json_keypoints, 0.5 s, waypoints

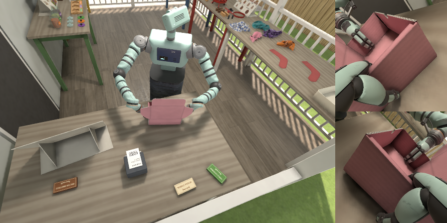R 557 -84 827, 0 0 -100, -19 98 0, 38, tips 13 19 104, 18 69 105, 3 70 105. L 505 159 815, 0 0 -100, -22 97 0, 4, tips 13 -39 104, 18 -55 104, 3 -56 104. Base. Camera 1263 75 1839, -61 -2 -79, -12 99 7
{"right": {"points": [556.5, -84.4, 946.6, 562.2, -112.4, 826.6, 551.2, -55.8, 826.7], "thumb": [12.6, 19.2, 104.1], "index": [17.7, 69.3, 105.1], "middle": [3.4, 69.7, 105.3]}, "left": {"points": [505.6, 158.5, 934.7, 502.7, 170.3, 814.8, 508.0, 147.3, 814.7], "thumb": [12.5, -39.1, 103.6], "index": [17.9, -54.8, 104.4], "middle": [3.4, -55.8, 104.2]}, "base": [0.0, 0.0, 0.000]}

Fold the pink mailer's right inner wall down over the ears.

{"right": {"points": [553.3, -70.1, 944.9, 557.8, -91.8, 824.8, 549.4, -47.8, 824.9], "thumb": [12.7, 20.1, 104.1], "index": [17.7, 56.5, 103.1], "middle": [4.4, 56.8, 102.6]}, "left": {"points": [505.3, 161.6, 932.4, 502.9, 171.3, 812.4, 507.4, 151.8, 812.4], "thumb": [16.6, -63.6, 90.1], "index": [16.7, -38.0, 98.2], "middle": [3.7, -48.3, 101.6]}, "base": [0.0, 0.1, 0.000]}
